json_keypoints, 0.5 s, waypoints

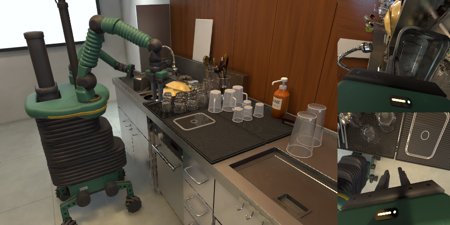R 368 -467 400, 0 0 -100, 42 -91 0, 30. L 586 351 304, 61 -76 -24, -14 20 -97, 3. Base. Camera -88 -1542 835, 40 82 -41, 89 -45 -4
{"right": {"points": [368.3, -466.8, 520.4, 357.7, -444.0, 400.4, 378.7, -489.4, 400.4]}, "left": {"points": [512.7, 442.0, 333.2, 584.2, 353.5, 293.2, 587.4, 349.0, 315.3]}, "base": [0.0, 0.0, 0.000]}

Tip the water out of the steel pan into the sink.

{"right": {"points": [368.1, -467.1, 520.3, 357.6, -444.3, 400.4, 378.7, -489.7, 400.3]}, "left": {"points": [478.7, 450.8, 348.4, 563.7, 365.5, 345.1, 562.8, 366.2, 365.1]}}
